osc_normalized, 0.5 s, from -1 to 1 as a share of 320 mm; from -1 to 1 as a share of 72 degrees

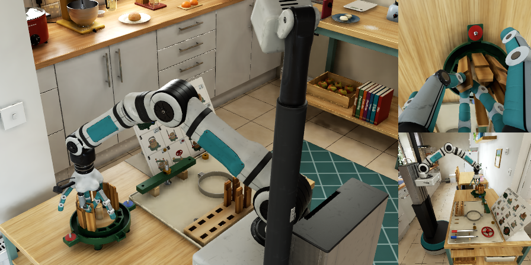R 690 159 160, 0 -1 -100, 52 -86 1, 6, tips 0 -11 146, 89 -29 145, 7 9 146, -6 9 147, -90 -29 145. Base. Camera -493 864 1251, 60 -61 -52, -72 -70 0

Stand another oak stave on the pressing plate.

[0.000, -0.002, -0.017, 0.000, 0.000, 0.000, 0.91, 0.000, -0.045, 0.025, 0.000, 0.000, 0.000, 0.020, 0.032, 0.020, -0.019, 0.037, 0.022, 0.000, 0.000, 0.000, 0.000, 0.000, 0.000]
